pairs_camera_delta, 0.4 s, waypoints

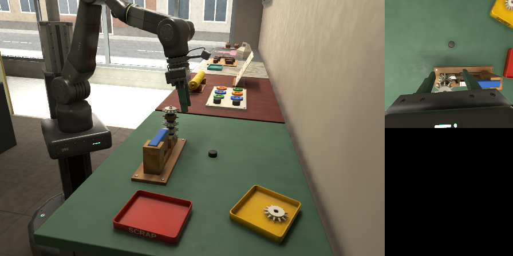R -20 -72 871, 16 94 29, -10 31 -95, 67. Base. Camera 1277, 4 -92 -38

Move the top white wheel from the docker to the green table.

position x=-37 y=-21 z=+7 rotation rx=+1.7 ry=+16.5 rz=+1.8
